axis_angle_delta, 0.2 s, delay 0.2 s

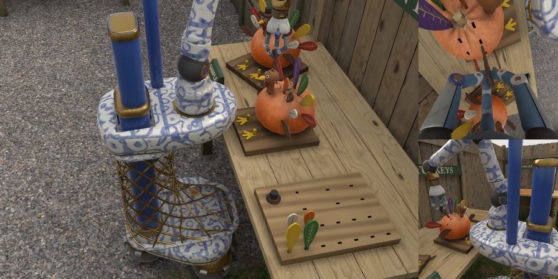R 406 122 289, -5 -11 -99, -62 78 -6, 1, tips 0 -8 144, 9 7 145, -7 0 143. Base. Camera -174 -1303 1230, 16 72 -68, 98 -21 0

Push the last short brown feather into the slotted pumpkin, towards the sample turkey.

position: 0.0 -1.0 -0.9; rotation: 0.15 0.69 0.71 0.7; gripper: 1.3; thumb: 0.0 1.7 -1.1; index: -2.4 -1.7 -1.9; middle: 2.1 -0.8 -1.5
